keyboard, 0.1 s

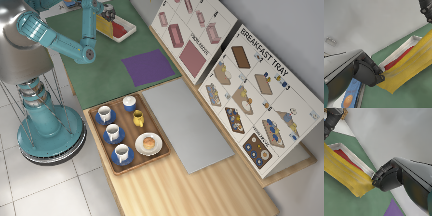R -326 1220 1694, 9 99 10, 64 -14 76, 0, tips 15 42 123, 22 52 125, 4 52 124. L -467 1234 1824, 8 99 10, -63 13 -76, 1, tips 14 -32 124, 18 -47 124, 4 -50 123. Base. Camera 1392, -1 77 64, 100 1 0

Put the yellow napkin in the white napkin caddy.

R> d5 f2 w5 L> d5 f2 w4 x1
